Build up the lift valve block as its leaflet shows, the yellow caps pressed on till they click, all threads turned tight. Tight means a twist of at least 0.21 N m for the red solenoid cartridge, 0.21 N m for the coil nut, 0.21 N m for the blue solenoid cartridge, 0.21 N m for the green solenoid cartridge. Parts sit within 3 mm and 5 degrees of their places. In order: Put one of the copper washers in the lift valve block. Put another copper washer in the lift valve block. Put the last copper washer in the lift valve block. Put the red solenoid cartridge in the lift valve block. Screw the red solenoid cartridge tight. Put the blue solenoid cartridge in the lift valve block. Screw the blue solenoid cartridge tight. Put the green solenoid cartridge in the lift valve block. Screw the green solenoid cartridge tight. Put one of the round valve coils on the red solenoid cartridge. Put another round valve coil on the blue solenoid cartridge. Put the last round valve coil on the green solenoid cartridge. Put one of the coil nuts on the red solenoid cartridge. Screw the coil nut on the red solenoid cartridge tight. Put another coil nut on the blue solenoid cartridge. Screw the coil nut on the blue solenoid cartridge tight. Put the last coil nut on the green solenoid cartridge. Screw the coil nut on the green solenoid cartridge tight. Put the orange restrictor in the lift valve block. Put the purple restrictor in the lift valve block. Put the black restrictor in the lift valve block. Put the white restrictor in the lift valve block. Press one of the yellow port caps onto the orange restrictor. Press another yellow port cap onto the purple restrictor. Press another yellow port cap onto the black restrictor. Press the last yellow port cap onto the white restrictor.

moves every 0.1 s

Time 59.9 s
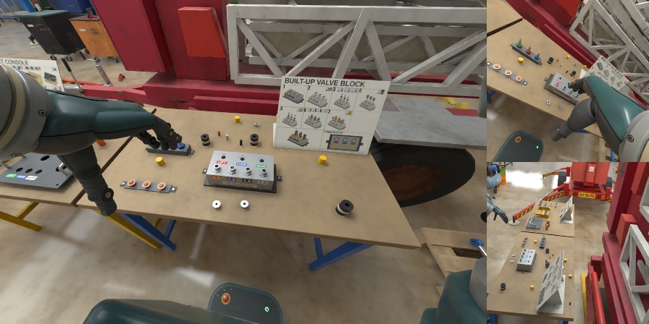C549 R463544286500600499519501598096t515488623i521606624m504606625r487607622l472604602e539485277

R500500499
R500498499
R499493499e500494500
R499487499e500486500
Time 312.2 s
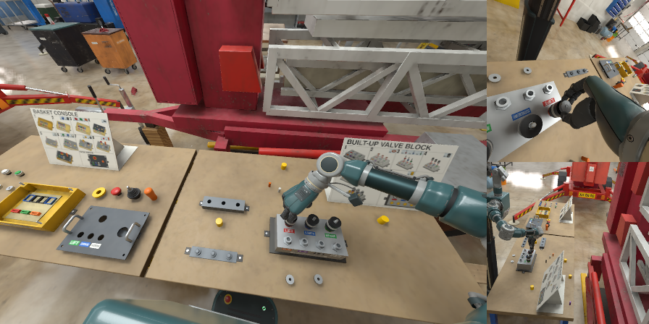C548 R545636307500600500422500438019t515528624i524563626m506562625r490541557l478542551e615562267

R498500500
Rt502514496i498491497m500498499r500501499
hold
R500500497500499500500t501510497i499493498
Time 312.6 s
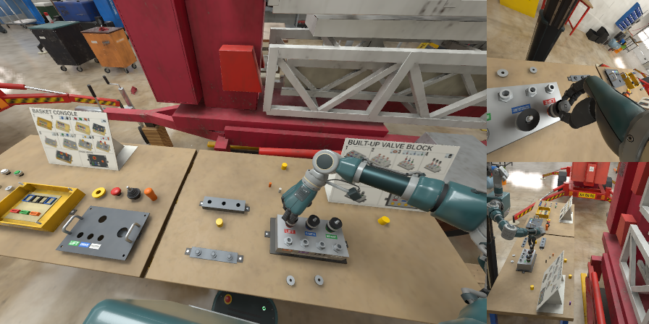C549 R545636306500600499423500436019t516528624i524564626m506561624r490542556l478542551e613563269

R500500497500495500500t501503500i500498500m500499500
R501500496501491500500t501499500i500501500m500500499r500499500
R500500496501490499500t501499500i500501500m500501500
R500500497500489499500t501498500i500502500m500501500e495498508
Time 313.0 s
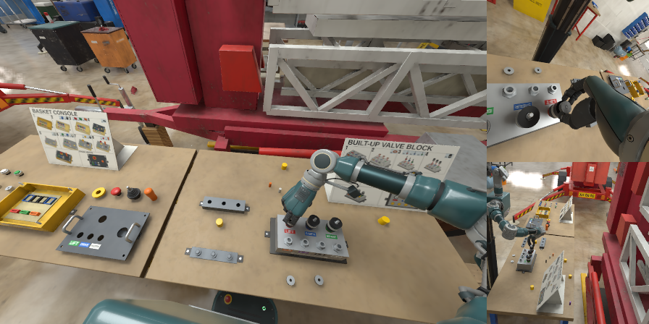C549 R546636306500600500431500427024t516526625i524565626m505563625r490541556l478542551e612563270

R500500498500489499500t501498500i500503500m500501500
R499500499500489500500t500497500i500506500m500504500r500500502l500499501
R499500499500490500500i500504500m501505500r500500504l501497503
R498499499500491500500t499500499i500502499m501505500r500499503l500498505
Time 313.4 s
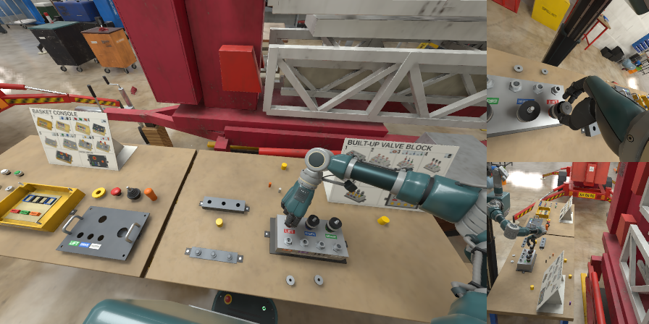C549 R546636305500600500443500418031t516523625i524570626m506568625r490541559l479539553e610563273

R498499499500494499500m501502500r500499506
Rt499501500l500500502
Rr500500504l500501503
Rr500500502
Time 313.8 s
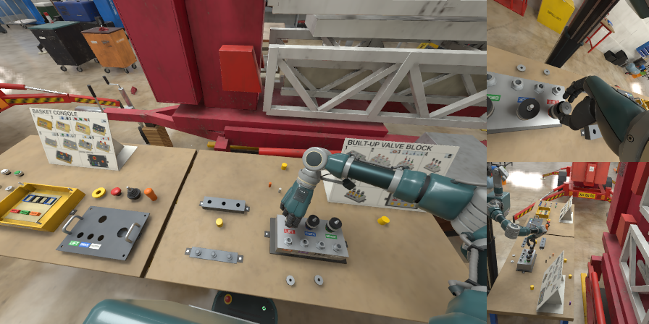C549 R546636305501600500446500416031t515524624i524570625m507569625r490540564l478540557e609563275

Rt500499500i500501500m500501500r500500502l501500502
R499499500500499500500
R499499499500498500500t500503500i500497500m500497500l501499502
Rt500505500i500496500m500496500
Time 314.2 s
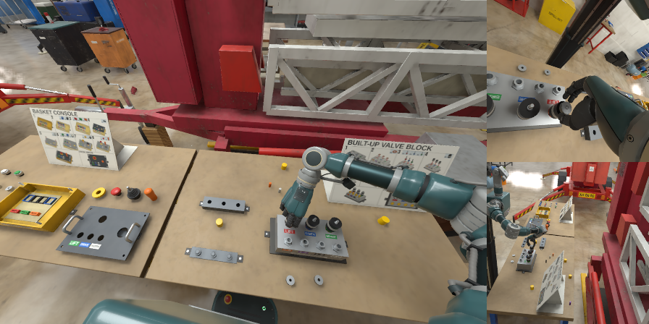C549 R546636305500600500448500415029t516525624i524569625m507568625r490540566l479539559e609563275

R499500499i500496500m500496500l500500501
Rt499500500i500496500m500496500
Ri500496500m500496500
Rt500499500i500496500m500496500
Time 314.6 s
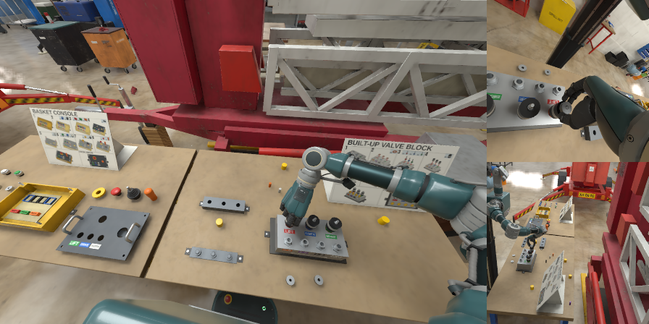C549 R546636305500600500448500415024t515525625i524564625m507564625r490540566l479539560e609563275

Ri500496500m500501500
Ri500496500m500501500
Ri500495500
Ri499495500
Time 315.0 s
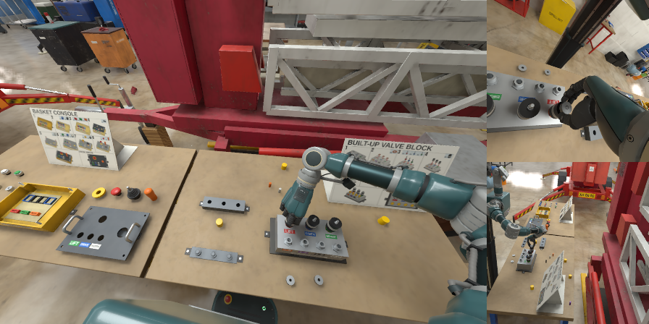C549 R546636305500600500448500415022t515525625i524559626m507565625r490540566l479539560e609563275

Rt500507499i499498499m500497499
Rt501515497i498495498m499494498r500500497l500500497
Rt501515496i499495497m499494498l501500497
Rt501516495i499492497m499493497r500500497
R498499499500502500500t501518494i498491496m500492496r500500497l501501498
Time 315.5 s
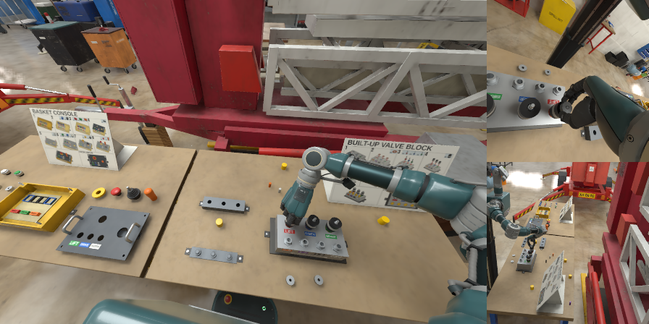C549 R546636305500600500448500415018t515528624i524559625m506563625r490540563l479539557e609563275

R498499499500508500500t502519494i498490496m500491496r500500497l500500498
R498499499500515500500t502521493m500490496r500500497l500500498e508499489
R498499499500518500500t503524492i498489496m499489496r500500497l500500498
R498499500500517500500t504527491i497488496m499487495l500501498
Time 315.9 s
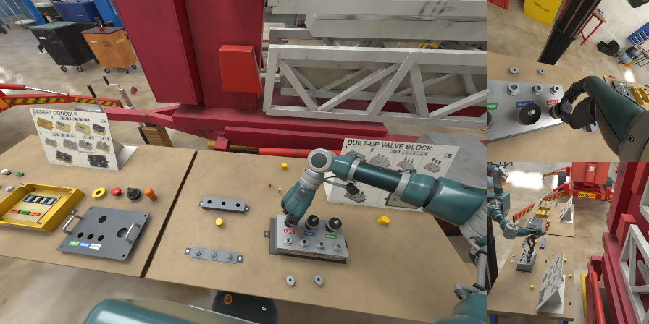C549 R546636305501600499433500426018t513528624i524558624m506564625r490540560l479540554e611563271

R498499500501511500500t506528490m499486494r500501498l500501498
Rr500501498l500501498
hold
hold
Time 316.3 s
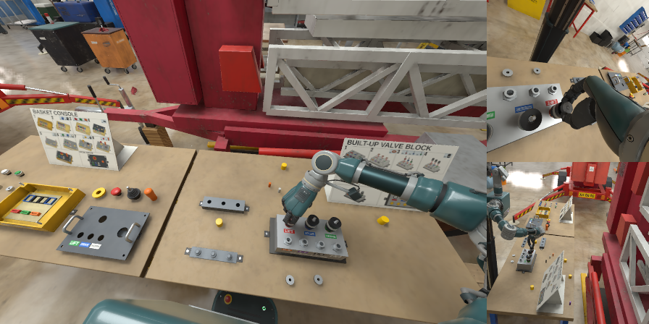C549 R546636305501600500426500432017t512529624i523558625m506564625r491541557l478541552e613563270

R498499500500508500500t508528489i498488495r499501499l500501499
R498499500500514501500
R498499500500511501500e506497491
R498499500501505500500t509528489m499485493r500502499
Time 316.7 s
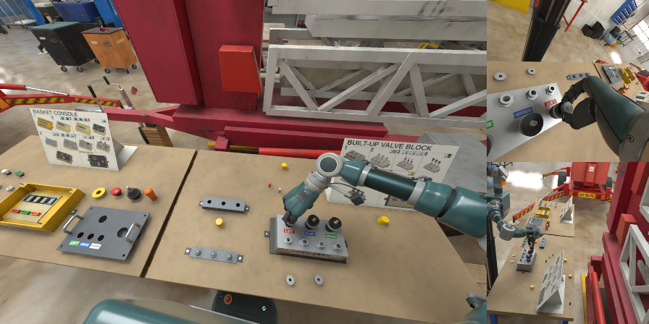C549 R546636305500600499418499442017t512529624i523557625m506564625r490541556l478542551e614563267

R498499500
hold
R498499500500502500500
R498499500500508500500
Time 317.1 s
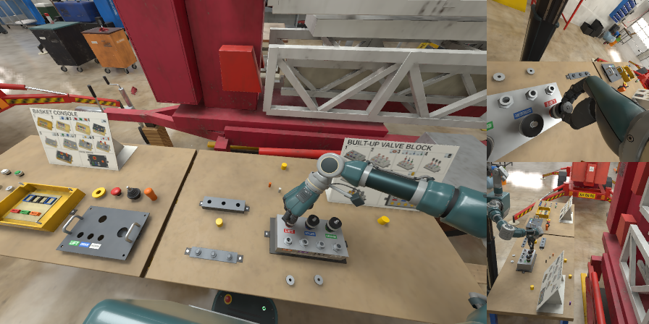C549 R546636305500600500417500444017t512529624i523557625m506564625r490543556l478542551e615562266

R498499500500514500500
R498499500501511500500
hold
Rt510528490i498489496m499484493
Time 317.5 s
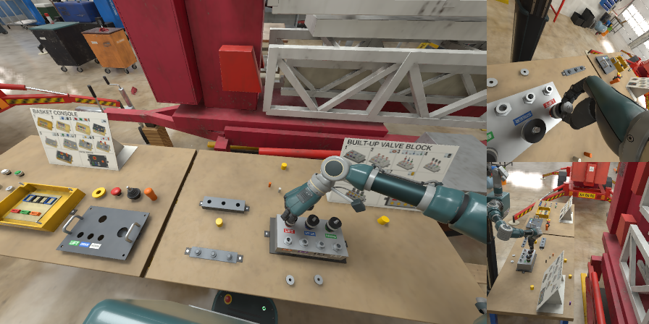C549 R546636305500600500411500455017t512529624i523557625m506565625r490543556l478542551e616562263

R498499501500501500500
R498499501500502500500
R498499500500508500500
R499499500500514500500
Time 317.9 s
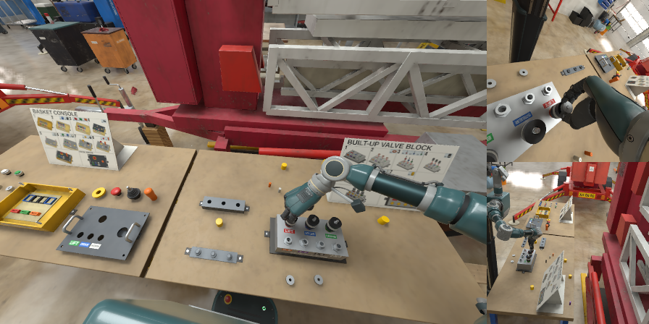C549 R546636305500600499409500459017t512529624i524557625m505565625r490543556l478542551e617562262

R499499500501512500500t511528489m500483492
hold
Rt503523491
Rt494519492i498489495m500484494
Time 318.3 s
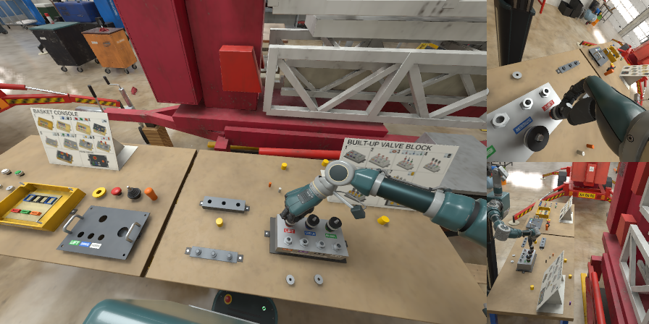C548 R545636305500600500405500468000t526544619i523554624m506562624r490543556l478542551e619562260

Rt496512496i498490496
Rt494504499i499497498m499492497r500499502l500499501
R501498504t491489503i501509501m499502499r500498507l501499503
Rt490478504i501515501m500510500r500498506l501497506
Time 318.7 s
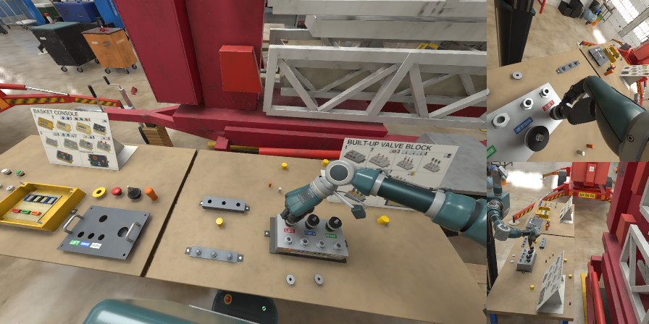C548 R546636305500600500405500468002t525543620i523556624m506564625r490542558l478541552e619562260

R500497503t489475505i501517502m500510500r500499507l501498507
R500492503t487476504i500511501r500499505
R498489496t494490501r500500502
R497492479500501500500t500499500m501500500r500500501l500500501
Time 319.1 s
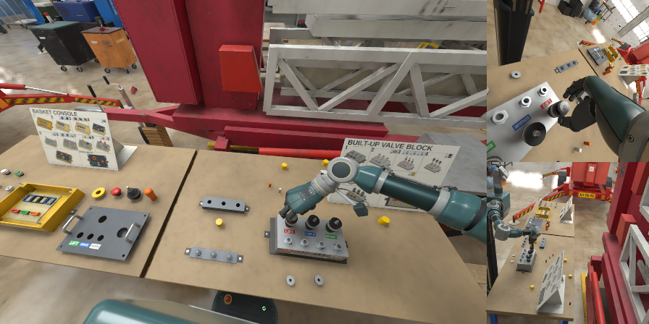C549 R546633305500600500405500468041t513517625i524573626m506574625r490540565l479539559e619561258

R496501462500502500500t502504500m500499500e510497475
R495513452500504500500e511499469
R494522450500505500500e509503469
R494528450500505500500
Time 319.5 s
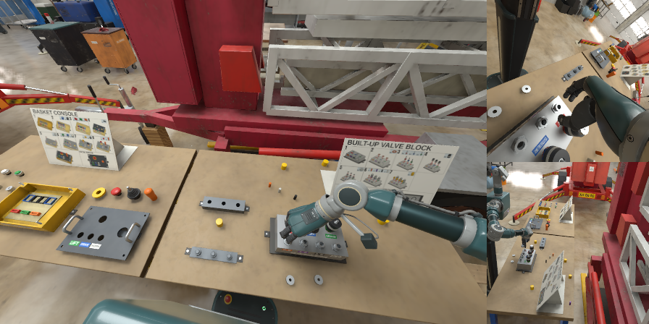C548 R544637287500600500404500474037t515521625i524573626m506573625r490540566l479539559e623561247

R493530451500506500500
R494531454500506500500
R495533460500504500500
R496532471500503500500
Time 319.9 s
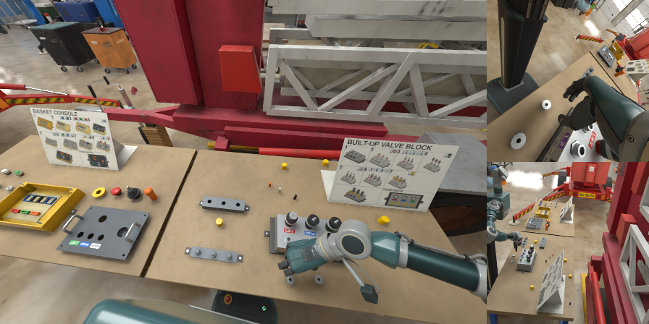C548 R543651268500600500402500481037t515521625i524573626m506573625r490540566l479539559e625564237

R497530482500502500500
R498524492500501500500
R498517497
R498509499
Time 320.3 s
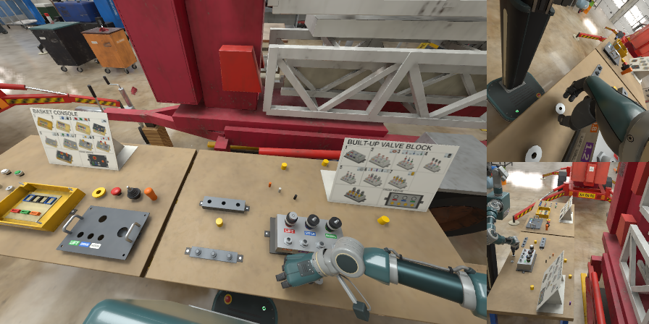C548 R542661263500600500401500483037t515521625i524573626m506573625r490540566l479539559e624569237

hold
hold
hold
R499503500e500498503
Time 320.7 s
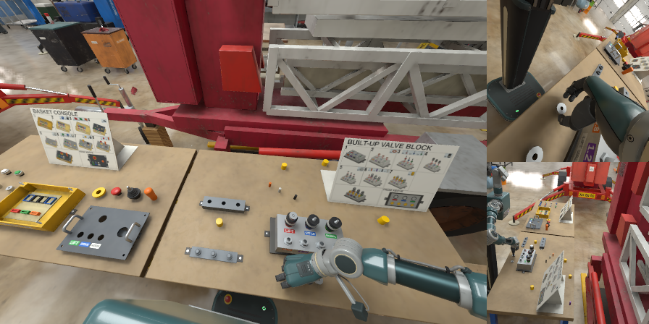C548 R542662263500600500401500483037t515521625i524573626m506573625r490540566l479539559e624569238

R498507501
R498509500
R499510499
R499508499
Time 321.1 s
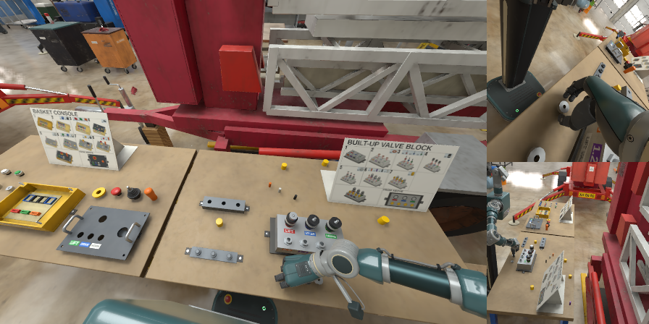C548 R542667263500600500401500483037t515521625i524573626m506573625r490540566l479539559e623571240

R498505499t500504500i500496500m500497500
R499503499t500507500i500494500m500495500
R499502499i500494500m500495500
Rt500506500i500494500m500495500
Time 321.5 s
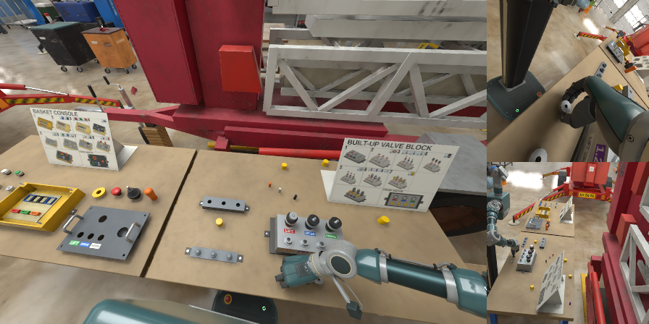C548 R542668263500600500401500483025t515527625i524567626m506568625r490540566l479539559e623571241

Rt500506500i500494500m500495500
Rt500501500i500496500m500495500
R499500500i500499499m500495500
Rt501509498i499496499m500498499
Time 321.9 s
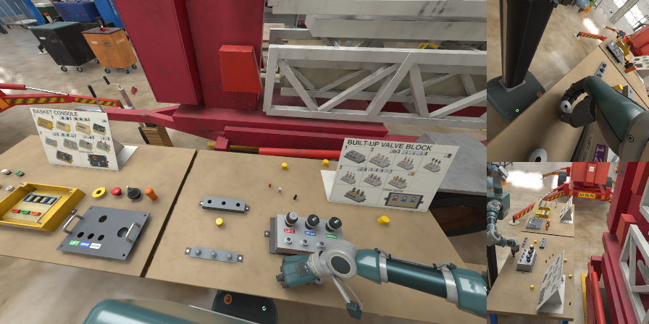C548 R542668263500600500401500483022t514527625i524564626m506563626r490540566l479539559e623572241

Rt502515496i499494498m500498498r500500497l500501498
Rm500498498l501500497
R498500499i499493498m500496498r500500497l501501497
R499493500t501512497i499492498r500500497l501501498
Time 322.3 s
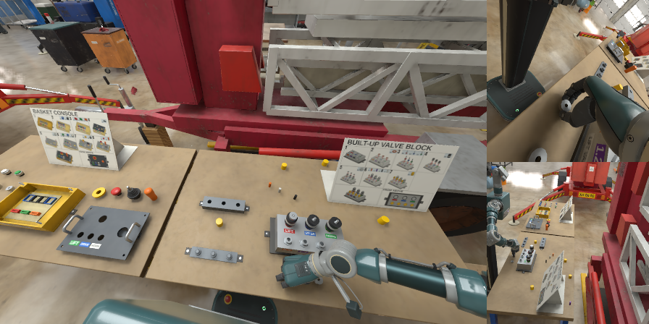C548 R542668263500600500401500483020t515530625i524565626m506564625r490540562l479540556e623572241

R500481501500498500500i499491498r500500497l500500498
R504469508500496500500r500500497l500500498
R509459517500493500500t502513496m500495498r500500497l500500498
R514455526500490500500t502514496l500501498
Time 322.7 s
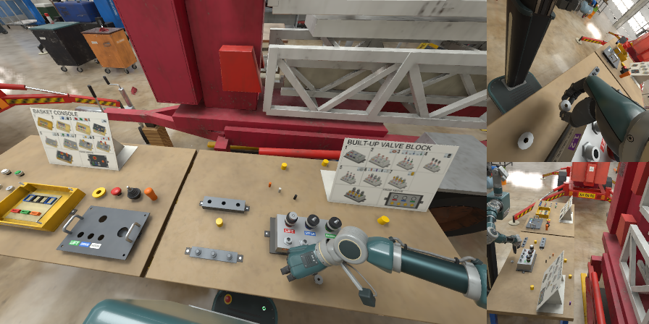C548 R545653269500600500403500475019t514530625i524565626m506564625r490540559l479540554e625566238

R517457533500487500500t502515496i498490497m500494498r500501498l500501498
R520460538500486499500t502516496l500501498
R521463541500486499500r500501498e498487519
R522465542499486500500r499501499l500501499e496488524
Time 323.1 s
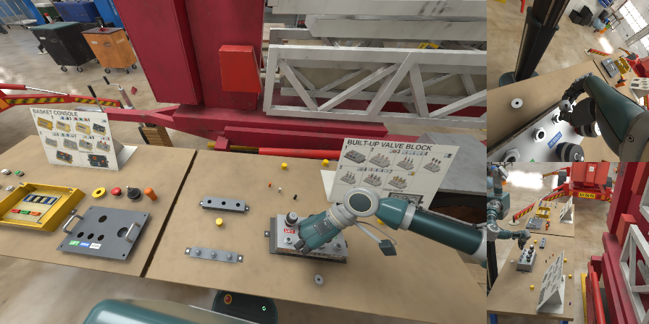C549 R554637286500600501410500456019t514530625i524565626m506564625r490541557l478541551e625560242

R522467542499487500500e495489525
R521472540500490499500t503516495r500502499
R518480536500492499500
R513493525500495499500
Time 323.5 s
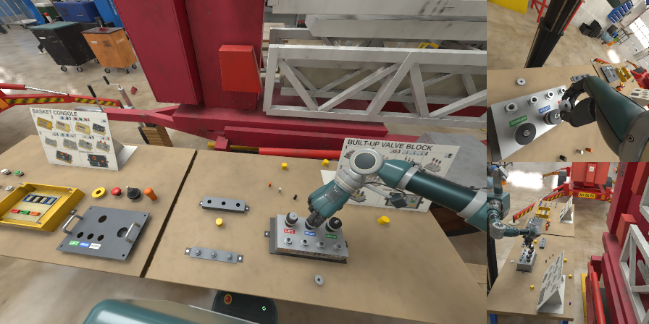C549 R563626302499600500417499444019t515530625i524565626m506564625r490543556l478542551e622556252

R506507512
R501511502
R499506499
hold
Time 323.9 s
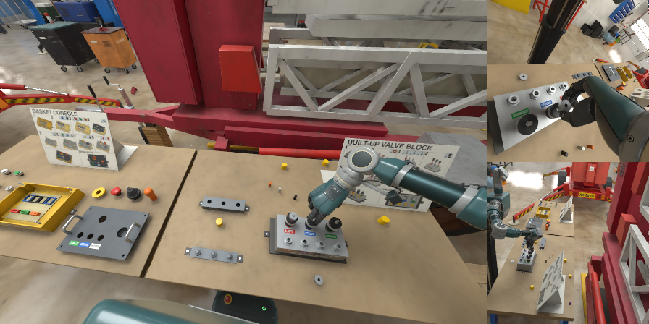C549 R564629304500600500418500443019t515530625i524565626m506564625r490543556l478542551e621558255

hold
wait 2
R498500500499499500500
R498501502498499499500
R498502502497500499500
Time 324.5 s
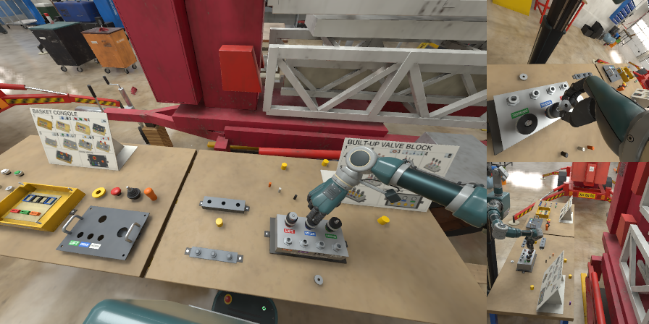C549 R564630305500600499418499443019t515530625i524565626m506564625r490543556l478542551e620558256

R498504500
R498505499
R499505499
R499505499
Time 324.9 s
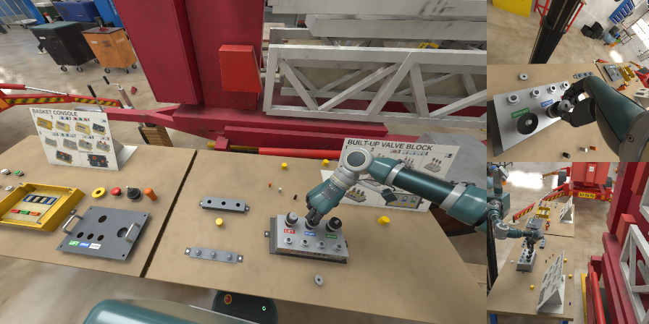C549 R564632305500600497418499443019t515530625i524565626m506564625r490543556l478542551e620559257

R499505499
R499505500
R499505500
R499505499
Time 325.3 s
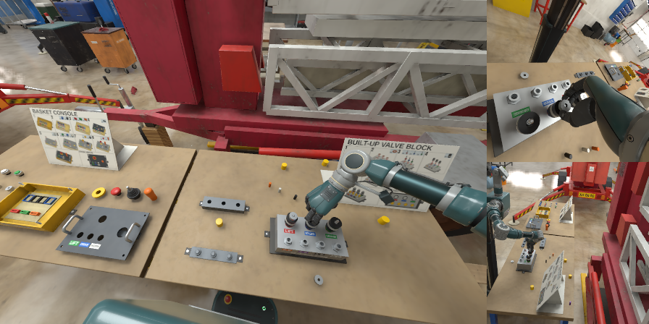C549 R564634305500600497418498443019t515530625i524565626m506564625r490543556l478542551e619560258

R498504499
R499499499
hold
hold
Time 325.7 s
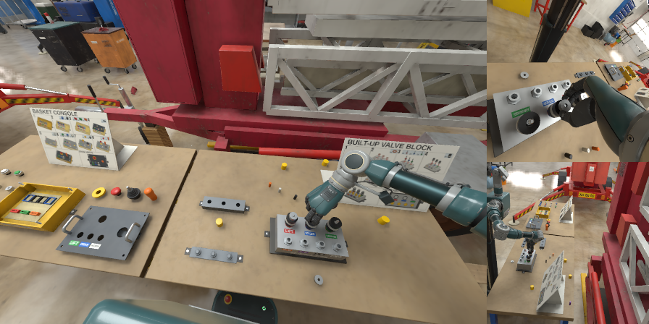C549 R564634305500600497418499443019t515530625i524565626m506563625r490543556l478542551e619560258

hold
hold
hold
R499499499500519500500
R499499499500539500500
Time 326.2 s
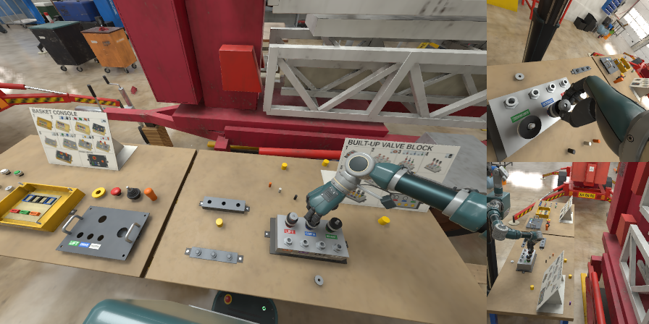C549 R564634304500600496409499460019t515530625i524565626m506563625r490543556l478542551e621560255

R500499499501547501500
R500499499501547501500e511493459
R499499499500547501500
R499499499500546501500
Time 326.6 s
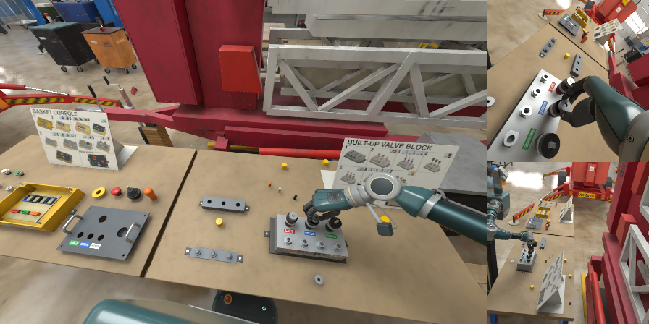C549 R564635305498600497404499528019t514530625i524565626m506564625r490543556l478542551e625558238

R499499499501541501500
R499499498501536500500
R498499499500530500500
R498499499500518501500
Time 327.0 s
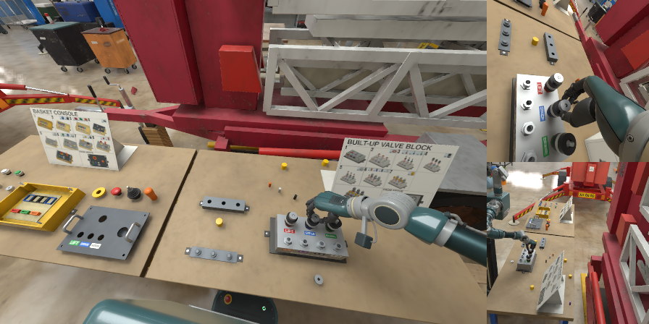C548 R564635305497600499428499570019t514530625i524565626m506563625r490543556l478542551e627557228

hold
hold
R498499500500498499500t504515496m500495498
R499499500500487499500t502507498i499495498m500498499
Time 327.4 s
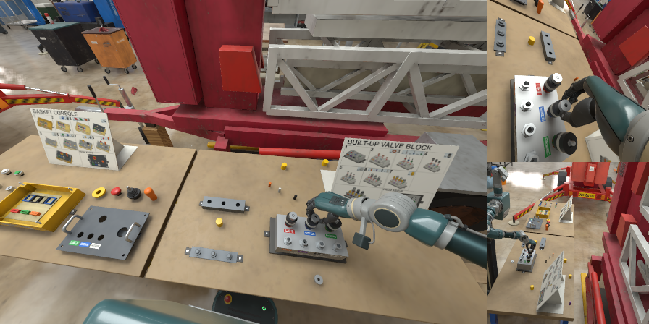C548 R564635305497600499428499569019t515530625i524565626m506563625r490543556l478542551e627556227

R499499500500474499500t499500500i500501500m500501500
R498500500500468500500t499499500
R498500500500461500500t499498500i500501500m500502500e497503528
R498500499500452499500t499498500i500501500m500503500
